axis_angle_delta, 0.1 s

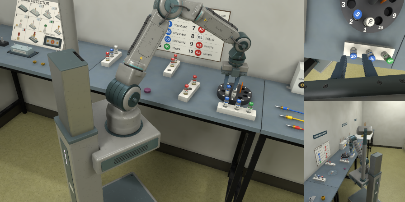R 561 -127 981, 1 0 -100, 75 -66 1, 34. Base. Camera -390 -806 1651, 49 66 -57, 82 -56 5

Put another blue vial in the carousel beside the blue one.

position: -1.2 -0.9 -2.6; rotation: 0.01 0.14 -0.99 4.6
